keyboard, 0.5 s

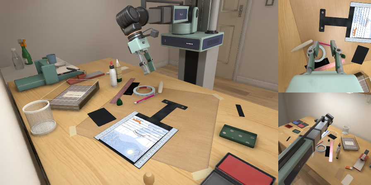R 30 240 705, 35 90 -27, -57 -3 -82, 35. Camera 382, -2 44 90, 100 5 0

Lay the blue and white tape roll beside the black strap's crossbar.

> a39 f40 w30 k1 e8 l3
